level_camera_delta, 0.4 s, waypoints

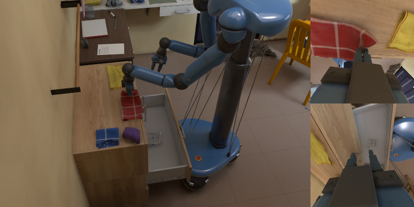R 12 1271 1609, -27 96 -5, 95 27 17, 40. L -156 1268 1369, -3 99 16, -17 -16 97, 8. Base. Camera 2124, 1 71 71, 100 -1 0

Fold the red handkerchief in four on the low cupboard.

R500500500 L504480477514500505496 B500500500
